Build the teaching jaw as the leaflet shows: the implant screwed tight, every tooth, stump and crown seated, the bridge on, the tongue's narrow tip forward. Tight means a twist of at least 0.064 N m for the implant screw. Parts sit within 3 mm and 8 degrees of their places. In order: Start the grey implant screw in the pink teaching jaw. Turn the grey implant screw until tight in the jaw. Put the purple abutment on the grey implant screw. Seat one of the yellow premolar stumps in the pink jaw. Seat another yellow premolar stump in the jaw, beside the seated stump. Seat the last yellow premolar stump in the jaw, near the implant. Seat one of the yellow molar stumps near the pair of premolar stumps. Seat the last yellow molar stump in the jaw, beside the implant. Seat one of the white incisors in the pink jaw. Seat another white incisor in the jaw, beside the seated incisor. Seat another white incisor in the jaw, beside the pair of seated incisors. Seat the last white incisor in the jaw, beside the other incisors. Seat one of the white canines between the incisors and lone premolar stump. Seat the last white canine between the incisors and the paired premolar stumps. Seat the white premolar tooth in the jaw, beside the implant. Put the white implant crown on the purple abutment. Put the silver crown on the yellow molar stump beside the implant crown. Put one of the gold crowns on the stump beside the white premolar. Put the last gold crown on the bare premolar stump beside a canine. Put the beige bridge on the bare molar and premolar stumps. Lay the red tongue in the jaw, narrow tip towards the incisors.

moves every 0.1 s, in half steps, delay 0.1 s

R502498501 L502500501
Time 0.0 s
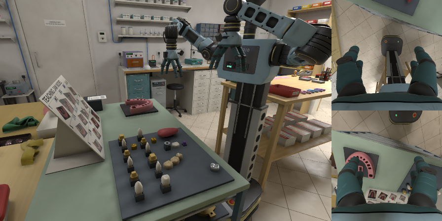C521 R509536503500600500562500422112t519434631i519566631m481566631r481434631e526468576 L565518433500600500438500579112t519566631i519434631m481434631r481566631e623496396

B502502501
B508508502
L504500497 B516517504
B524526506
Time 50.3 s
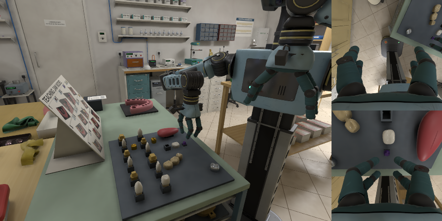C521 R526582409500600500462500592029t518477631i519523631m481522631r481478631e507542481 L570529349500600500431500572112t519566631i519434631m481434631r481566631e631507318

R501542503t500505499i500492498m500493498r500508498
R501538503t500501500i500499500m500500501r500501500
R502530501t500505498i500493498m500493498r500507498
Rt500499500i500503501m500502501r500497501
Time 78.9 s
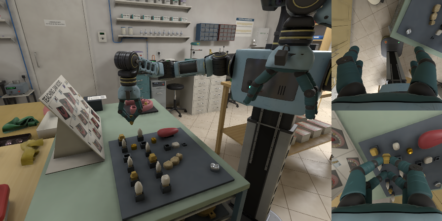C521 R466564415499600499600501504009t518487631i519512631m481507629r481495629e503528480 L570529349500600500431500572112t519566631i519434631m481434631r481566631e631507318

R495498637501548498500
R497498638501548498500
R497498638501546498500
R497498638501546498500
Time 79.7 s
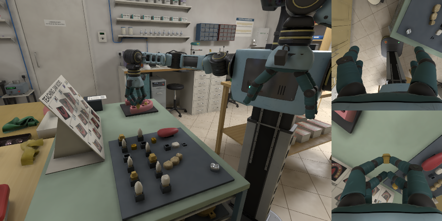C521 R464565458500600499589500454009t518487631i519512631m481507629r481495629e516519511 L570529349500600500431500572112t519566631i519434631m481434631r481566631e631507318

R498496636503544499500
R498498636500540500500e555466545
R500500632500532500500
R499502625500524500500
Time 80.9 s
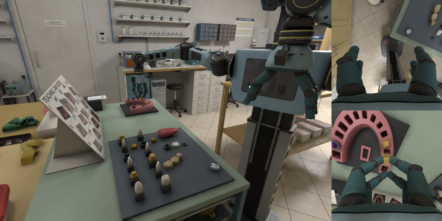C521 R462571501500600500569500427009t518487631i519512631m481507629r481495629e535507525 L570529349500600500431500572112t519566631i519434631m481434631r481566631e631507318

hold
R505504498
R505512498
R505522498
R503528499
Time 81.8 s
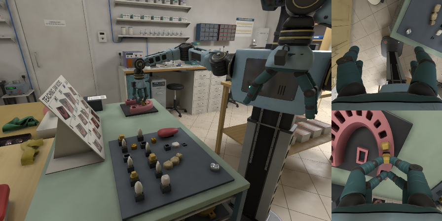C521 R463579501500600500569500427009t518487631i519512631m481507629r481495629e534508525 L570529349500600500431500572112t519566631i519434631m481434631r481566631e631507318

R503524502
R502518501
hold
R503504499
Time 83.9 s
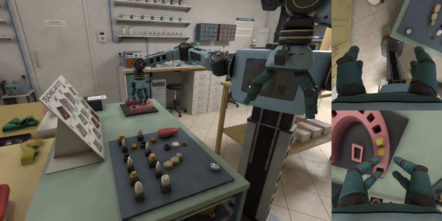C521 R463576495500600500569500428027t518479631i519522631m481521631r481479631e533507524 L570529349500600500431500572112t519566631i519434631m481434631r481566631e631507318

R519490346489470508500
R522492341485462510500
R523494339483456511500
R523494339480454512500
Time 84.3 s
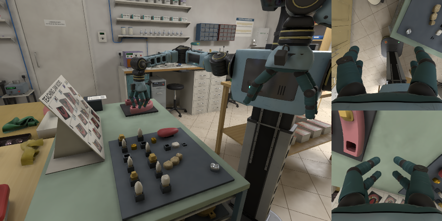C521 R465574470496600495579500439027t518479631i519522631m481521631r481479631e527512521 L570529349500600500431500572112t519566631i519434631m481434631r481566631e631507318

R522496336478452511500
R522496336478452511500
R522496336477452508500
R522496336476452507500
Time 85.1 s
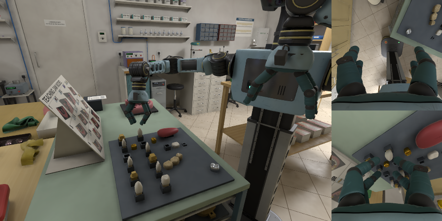C521 R472573415497595469599499490027t518479631i519522631m481521631r481479631e510526499 L570529349500600500431500572112t519566631i519434631m481434631r481566631e631507318

R519496339475452500500e468532377
R519498339476454498500
R519498341479456497500
R517500349481464496500
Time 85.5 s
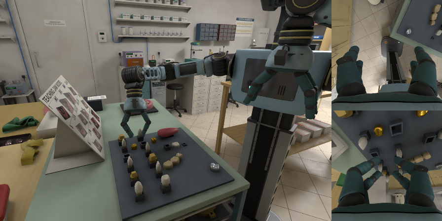C521 R475573387509590457598499519027t518479631i519522631m481521631r481479631e504532479 L570529349500600500431500572112t519566631i519434631m481434631r481566631e631507318

R515502362485472498500
R513504382489484499500
R510506400495492502500
R509508422
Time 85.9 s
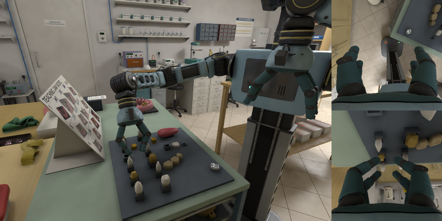C521 R478573363520585452593498537027t518479631i519522631m481521631r481479631e504534456 L570529349500600500431500572112t519566631i519434631m481434631r481566631e631507318

R505512446498500503500
R504510468
R501508487
R502504497
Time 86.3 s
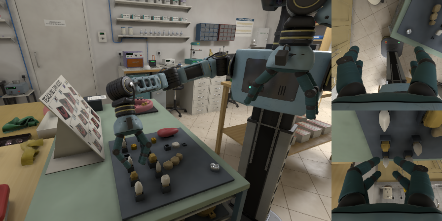C521 R479575351520585451592500538027t518479631i519522631m481521631r481479631e507533444 L570529349500600500431500572112t519566631i519434631m481434631r481566631e631507318

hold
hold
hold
R501510503
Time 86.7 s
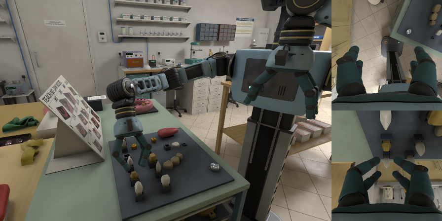C521 R479575351520585451593500538027t518479631i519522631m481521631r481479631e507533444 L570529349500600500431500572112t519566631i519434631m481434631r481566631e631507318

R501522503
R501532503
R501536503
R503532504
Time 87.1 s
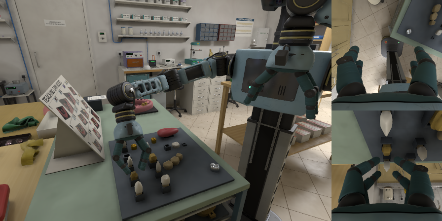C521 R478580351520585451593500538027t518479631i519522631m481521631r481479631e508535443 L570529349500600500431500572112t519566631i519434631m481434631r481566631e631507318

R503526504
hold
hold
hold
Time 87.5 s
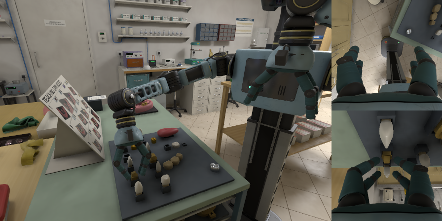C521 R478583351520585451593500538027t518479631i519522631m481521631r481479631e508536443 L570529349500600500431500572112t519566631i519434631m481434631r481566631e631507318

hold
Rt500504500i500495500m500495500r500504500
R504498500
Rt500505500i500495500r500504500
Rt500504500i500495500m500495500r500504500
Rt500504500i500495500m500495500r500504500
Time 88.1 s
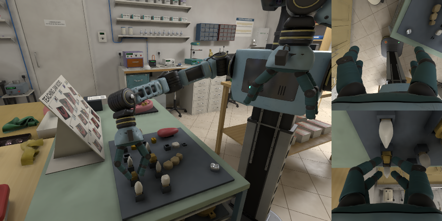C521 R478583351520585451593500538018t518483631i519518631m481517631r481482631e508536443 L570529349500600500431500572112t519566631i519434631m481434631r481566631e631507318

Rt500505500i500495500r500504500
Ri500495500m500496500r500504500
Rt500501500i500498499m500499500r500502500
Rt500503498i500493497m500496498r500504498
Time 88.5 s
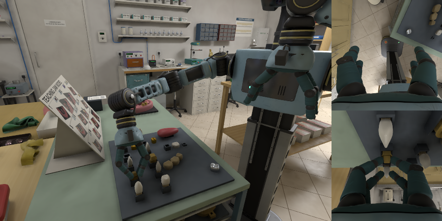C521 R479583351520585451593500538011t518487631i519514632m481512631r481487631e508536443 L570529349500600500431500572112t519566631i519434631m481434631r481566631e631507318

Rt500506497i500488495m500492496r500508496
Rt500508497i500487495m500490496r500509496
hold
hold
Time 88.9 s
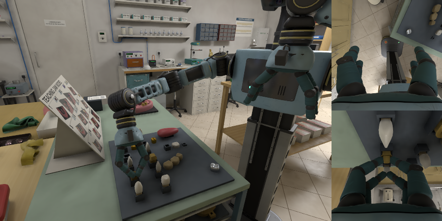C521 R478583351520585451593500538009t518487631i519513631m481506628r481493628e508536443 L570529349500600500431500572112t519566631i519434631m481434631r481566631e631507318

Rm500496498
R501494503
R501484503
R502472501
R503460502
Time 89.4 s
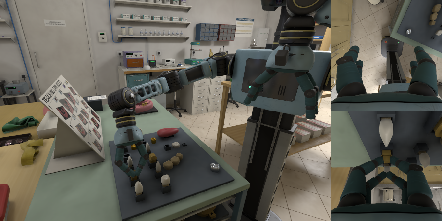C521 R478582351520585451593500538009t518487631i519513631m481506628r481493628e508536443 L570529349500600500431500572112t519566631i519434631m481434631r481566631e631507318

R503448502
R503436504
R500432521
R498438549
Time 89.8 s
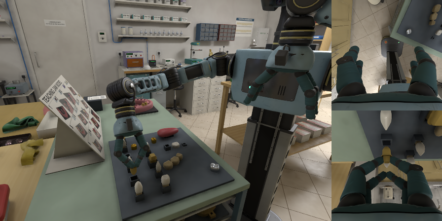C521 R478573351520585451593500538009t518487631i519513631m481506628r481493628e507533444 L570529349500600500431500572112t519566631i519434631m481434631r481566631e631507318

R495452579500504500500
R492466605501508498500
R488480624499518497500
R487490639499528497500
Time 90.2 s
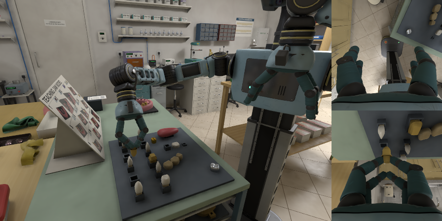C521 R477565364518585450594501535009t518487631i519513631m481506628r481493628e503531456 L570529349500600500431500572112t519566631i519434631m481434631r481566631e631507318

R484496649501542498500
R483498658501552498500
R482498659501560498500
R483498662501564498500
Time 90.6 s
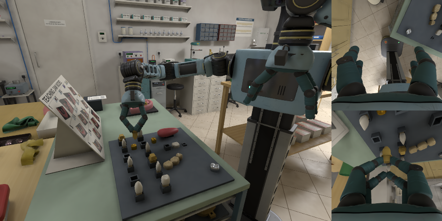C521 R473565389505585447599501510009t518487631i519513631m481506628r481493628e504531482 L570529349500600500431500572112t519566631i519434631m481434631r481566631e631507318

R483498662501566498500
R484500660501566498500
R482500659501566498500
R482500659501566498500
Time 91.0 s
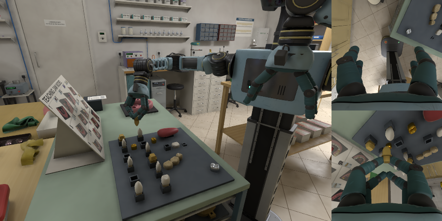C521 R469565419482585450594500467009t518487631i519513631m481506628r481493628e518518513 L570529349500600500431500572112t519566631i519434631m481434631r481566631e631507318

R482498659501564498500e597426581
R484498660501564498500e597434565
R483498658501564498500e593444552
R483498658501566498500e588448540
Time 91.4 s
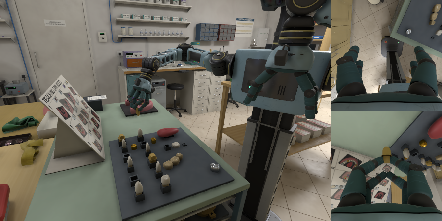C521 R465565446465585459575500434009t518487631i519513631m481506628r481493628e535506525 L570529349500600500431500572112t519566631i519434631m481434631r481566631e631507318

R483498658503564499500e582454530
R485498659502564501500
R486498657502564501500
R486498657502564501500
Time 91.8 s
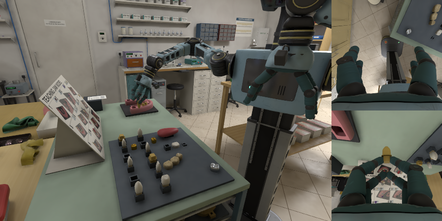C521 R462565470454585473550499413009t518487631i519513631m481506628r481493628e546500529 L570529349500600500431500572112t519566631i519434631m481434631r481566631e631507318

R486498657503564499500
R486498657501564498500e535482503
R486498657501560498500
R487498655502552501500
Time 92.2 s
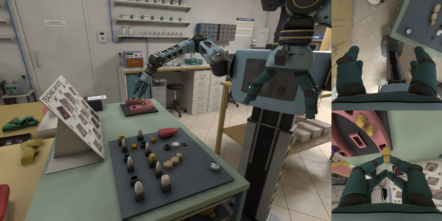C521 R459565500448585493511499401009t518487631i519513631m481506628r481493628e556495530 L570529349500600500431500572112t519566631i519434631m481434631r481566631e631507318

R489500647502540501500
R490502634502528501500
R490504616503518499500
R492508596
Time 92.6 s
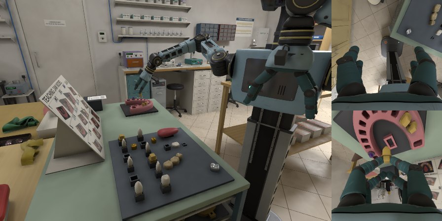C521 R457565522447585503492499400009t518487631i519513631m481506628r481493628e558494531 L570529349500600500431500572112t519566631i519434631m481434631r481566631e631507318

R494510572
R497514551
R500512530
hold
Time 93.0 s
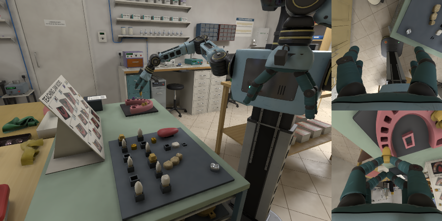C521 R455568534448585505490500401009t518487631i519513631m481506628r481493628e558498532 L570529349500600500431500572112t519566631i519434631m481434631r481566631e631507318

hold
hold
hold
R504504500e501508503
R505512498
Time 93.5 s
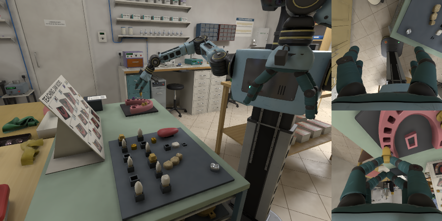C521 R455568535448585506490500401009t518487631i519513631m481506628r481493628e557498532 L570529349500600500431500572112t519566631i519434631m481434631r481566631e631507318

R505522498
R504528497
R503534499
R503536499
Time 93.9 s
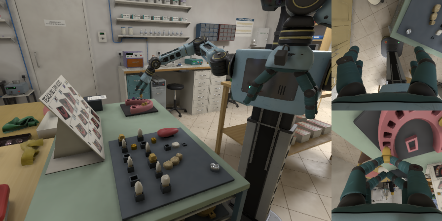C521 R456572535448585506490500401009t518487631i519513631m481506628r481493628e557499532 L570529349500600500431500572112t519566631i519434631m481434631r481566631e631507318

R504536500
R503532499
R503526502
R502518501
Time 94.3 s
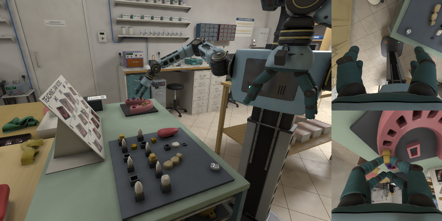C521 R456579535448585506490500401009t518487631i519513631m481506628r481493628e555500532 L570529349500600500431500572112t519566631i519434631m481434631r481566631e631507318

R503510499
R503504499
hold
hold
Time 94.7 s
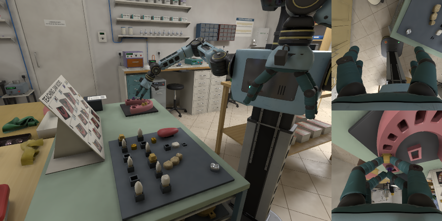C521 R456580535448585506490500401009t518487631i519513631m481506628r481493628e554501532 L570529349500600500431500572112t519566631i519434631m481434631r481566631e631507318

hold
Rt500504499i500494498m500498499r500502499
Rt500501500i500499500m500499500r500499500
Rt500498500i500502500m500502500r500498500
Rt500496500i500504500m500504500r500496500
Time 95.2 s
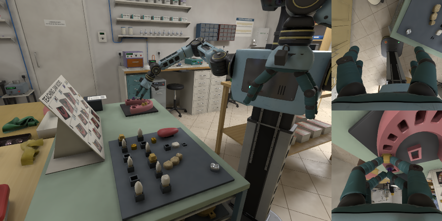C521 R456580535448585506490500401011t518487631i519514631m481506628r481492628e554501532 L570529349500600500431500572112t519566631i519434631m481434631r481566631e631507318

Rt500492500i500508500m500511501r500492501
Rm500512502r500490502
Ri500504500m500510502r500491502
hold
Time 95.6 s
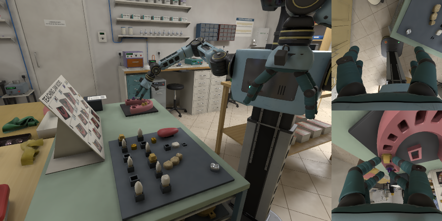C521 R456581535448585506490500401026t518479631i519521632m481516630r481484630e554501532 L570529349500600500431500572112t519566631i519434631m481434631r481566631e631507318

Rm500504501r500496501
hold
R503488499
R503474499
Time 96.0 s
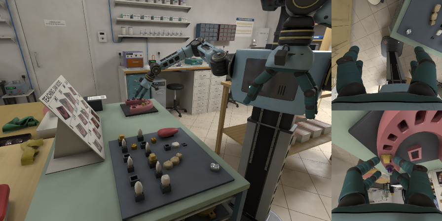C521 R456580535448585506490500401027t518478631i519521632m481521631r481479631e554500532 L570529349500600500431500572112t519566631i519434631m481434631r481566631e631507318

R508464486
R514460462500498500500e519484499
R524466429499490497500
R528476396498474495500
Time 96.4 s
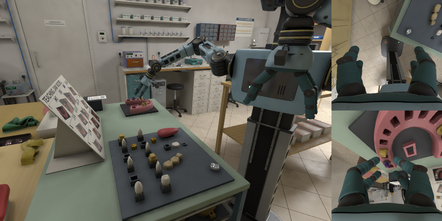C521 R457574529448585505491500400027t518478631i519521632m481521631r481479631e557498532 L570529349500600500431500572112t519566631i519434631m481434631r481566631e631507318

R530486372500454488500
R527494357501432482500
R526498347504416477500e465528501
R519500341506406476500
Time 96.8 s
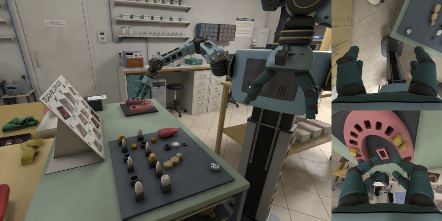C521 R462573507457590490524501403027t518478631i519521632m481521631r481479631e555498531 L570529349500600500431500572112t519566631i519434631m481434631r481566631e631507318

R516500340509404475500
R513502338513404477500
R510502338515404481500
R505502338516406484500
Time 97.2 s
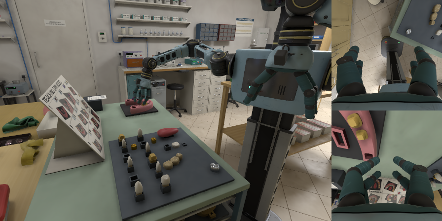C521 R464573483476595479567501425027t518478631i519521632m481521631r481479631e546502530 L570529349500600500431500572112t519566631i519434631m481434631r481566631e631507318

R504502337519408486500
R499502337520408488500
R496502338523410492500
R492502338523410497500
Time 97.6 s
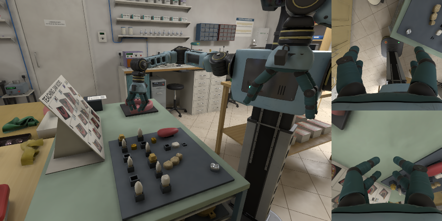C521 R464574452497599484598500478027t518478631i519521632m481521631r481479631e520516515 L570529349500600500431500572112t519566631i519434631m481434631r481566631e631507318

R489502338522414501500e402578352
R486502344521420503500e421560342
R483502353518434505500
R479502369512452507500
